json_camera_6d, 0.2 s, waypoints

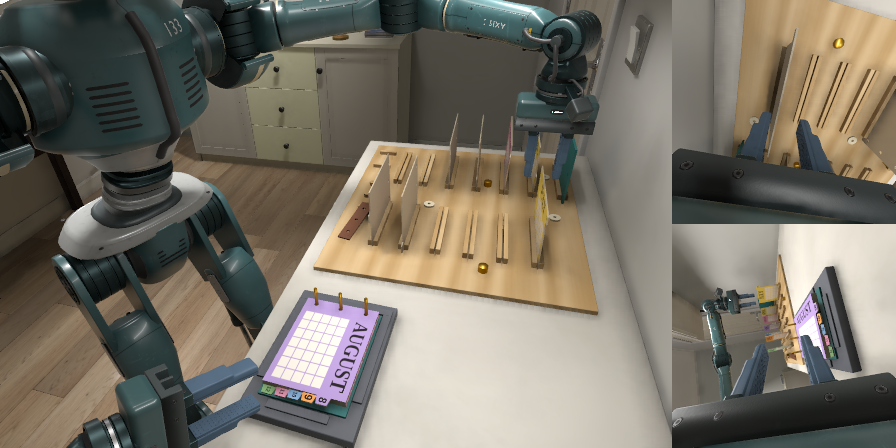R -98 178 496, 77 -22 59, -2 93 37, 40. L 342 -91 760, 5 83 55, -95 -12 28, 32. Base. Camera 521, -6 -83 -56
{"right": {"position": [-0.098, 0.178, 0.496], "rotation": [0.633, 0.300, -0.713, -0.021, 0.928, 0.372], "gripper": 0.040}, "left": {"position": [0.342, -0.091, 0.760], "rotation": [-0.301, 0.539, -0.787, -0.952, -0.123, 0.280], "gripper": 0.032}, "base": [0.000, 0.000, 0.000]}

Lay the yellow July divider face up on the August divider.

{"right": {"position": [-0.098, 0.178, 0.496], "rotation": [0.634, 0.300, -0.713, -0.020, 0.928, 0.372], "gripper": 0.040}, "left": {"position": [0.350, -0.073, 0.770], "rotation": [-0.300, 0.539, -0.787, -0.952, -0.122, 0.280], "gripper": 0.032}, "base": [0.000, 0.000, 0.000]}
